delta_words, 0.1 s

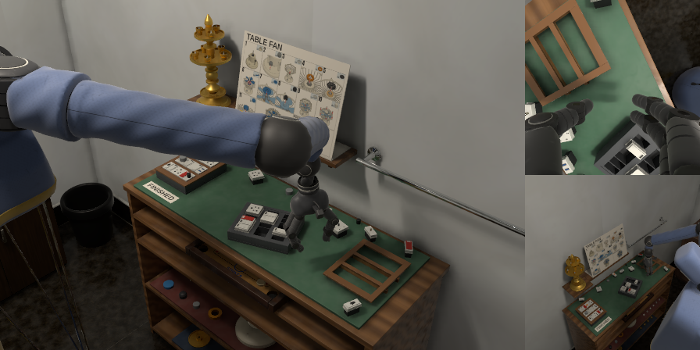R 135 1130 1322, 9 100 -3, -96 8 -27, 63, tips 0 -44 177, 15 42 178, -15 42 178. Base. Camera 1238, -1 56 83, 100 1 0

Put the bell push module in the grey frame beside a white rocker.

R right 12 up 1 near 22 tipaway 2 cw 23 close 1t500500500i500500500m500500500 B500500500
